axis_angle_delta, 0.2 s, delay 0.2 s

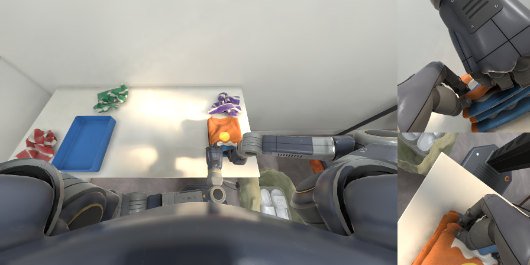R 336 -203 79, 69 -5 -72, -72 4 -69, 1, tips 17 36 124, 21 52 126, 5 52 126, -12 48 122, -28 49 109. L 345 -93 83, 70 -4 -72, -72 4 -70, 2, tips 14 -37 125, 22 -53 127, 5 -54 127, -13 -48 123, -28 -49 109. Base. Head 0 62. Camera 96 -1 730, 47 0 -88, 0 -100 0

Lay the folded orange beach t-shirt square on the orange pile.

right position: -0.3 -0.1 -0.2; rotation: 0.08 0.11 -0.99 0.5; gripper: 0.0; thumb: 0.3 3.7 -1.9; index: -0.2 -2.3 -1.2; middle: 0.0 -1.3 -0.7; ring: 0.0 -0.1 -0.1; little: 0.0 0.0 0.0
left position: -0.2 -0.1 -0.5; rotation: 0.15 0.33 -0.93 0.7; gripper: 0.0; thumb: 0.7 -3.8 -2.1; index: -0.3 2.5 -1.2; middle: 0.0 1.5 -0.8; ring: 0.0 0.1 -0.1; little: 0.0 -0.1 0.0
base: 0.0 0.0 0.0
